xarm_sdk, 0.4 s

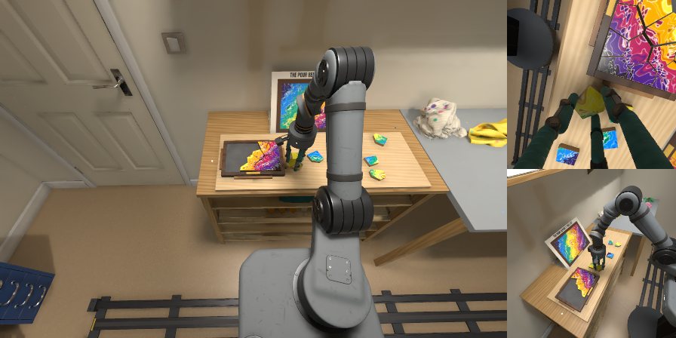R 552 -24 91, -1 -1 -100, 51 86 -1, 47. Base. Camera 12 167 813, 58 -2 -82, -3 -100 0
arm.set_servo_cartesian([552.0, -24.3, 90.6, -179.4, -0.4, 149.2])
arm.set_gripper_position(314)
base.move(0.0, 0.0, 0.0)

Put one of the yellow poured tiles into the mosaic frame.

arm.set_servo_cartesian([593.6, 27.6, 91.0, -179.8, -0.4, 189.4])
arm.set_gripper_position(276)
base.move(0.0, -0.1, 0.0)
